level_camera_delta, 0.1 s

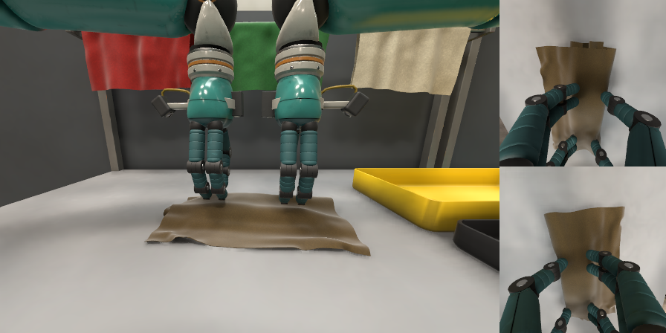R 61 88 241, -1 100 -2, -11 -2 -99, 27, tips 0 -31 146, 12 13 147, -12 13 147. L -50 87 255, 1 100 -2, 11 2 99, 31, tips 0 36 145, 12 -13 147, -12 -13 147. Base. Head 0 13. Camera 133, 0 22 98, 100 0 0

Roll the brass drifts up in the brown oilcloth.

R502500502503499500545t500482500i500534500m500534500 L497500503503499500541t500515500i500466500m500466500 B500500500 E500501
